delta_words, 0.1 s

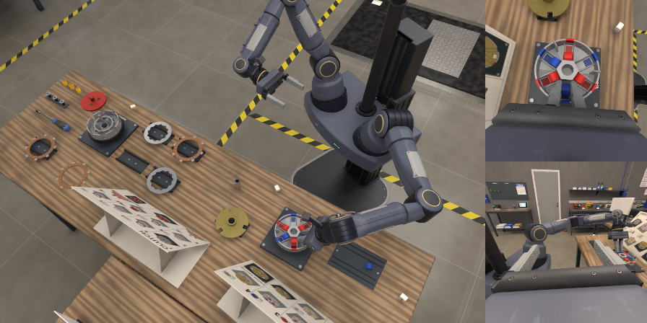R 105 1045 961, 77 7 -63, -63 -9 -77, 110. L 123 1256 505, -43 86 28, 55 1 84, 17. Base. Camera 1329, -6 84 55, 100 7 0

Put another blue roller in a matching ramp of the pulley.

R right 0 tipaway 0 L right 1 open 15
